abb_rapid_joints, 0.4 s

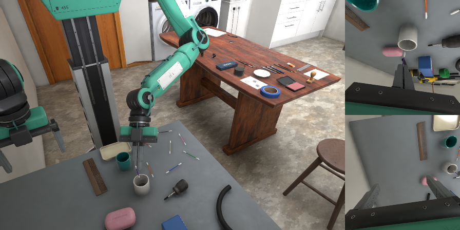R joints 18 25 -15 106 31 -115 22, 524 -293 242, 0 0 -100, 0 100 0, 110. L joints 36 17 -77 85 9 -45 45, 587 -61 119, 58 -40 -71, 58 82 1, 1. Torso joints 872. Camera 1021 -206 650, -68 43 -60, 54 84 -1
T_ROB_R: MoveAbsJ [17.9,24.8,-15.2,106.3,31.0,-115.1,22.4], vmax, fine, tool0;
T_ROB_R: g_MoveTo 110.0;
T_ROB_L: MoveAbsJ [36.4,17.1,-76.7,85.1,8.9,-44.9,45.4], vmax, fine, tool0;
T_ROB_L: g_MoveTo 1.2;
Set_torso [872.3];

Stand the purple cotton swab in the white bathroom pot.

T_ROB_R: MoveAbsJ [17.9,24.8,-15.2,106.3,31.0,-115.2,22.5], vmax, fine, tool0;
T_ROB_L: MoveAbsJ [35.9,16.7,-77.6,82.1,7.6,-42.1,46.6], vmax, fine, tool0;
T_ROB_L: g_MoveTo 0.3;
